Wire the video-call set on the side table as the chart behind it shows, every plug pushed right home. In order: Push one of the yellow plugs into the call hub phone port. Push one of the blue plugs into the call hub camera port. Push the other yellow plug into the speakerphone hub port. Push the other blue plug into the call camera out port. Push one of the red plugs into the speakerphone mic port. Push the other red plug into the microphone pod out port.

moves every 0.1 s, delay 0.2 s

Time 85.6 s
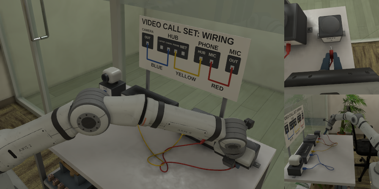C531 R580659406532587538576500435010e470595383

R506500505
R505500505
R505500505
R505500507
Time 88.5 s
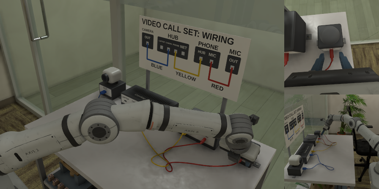C531 R585659411532587538576500435045e474602385

R490471488
R487465485
R486460483
R485458482
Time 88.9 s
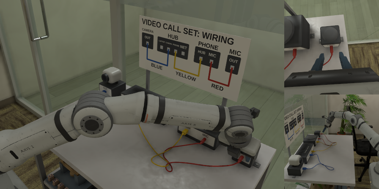C531 R581647406533587538576500435045e469593383

R486460484
R489470487
R493480492
R496491496
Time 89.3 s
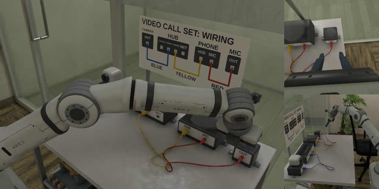C531 R575631399533587538576500435045e463584379

hold
R500500500
hold
hold
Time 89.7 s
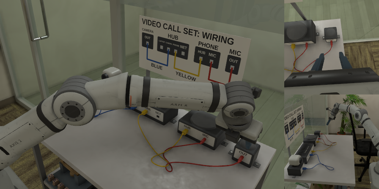C531 R574628398532587538576500435045e462583379

hold
hold
hold
hold
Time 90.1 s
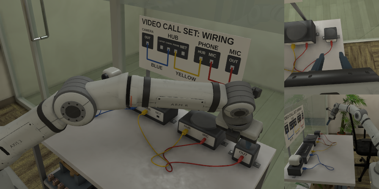C531 R574628398532587538576500435045e462583379

hold
hold
hold
hold
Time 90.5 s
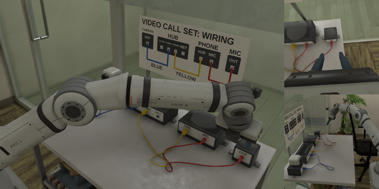C531 R574628398532587538576500435045e462583379

done
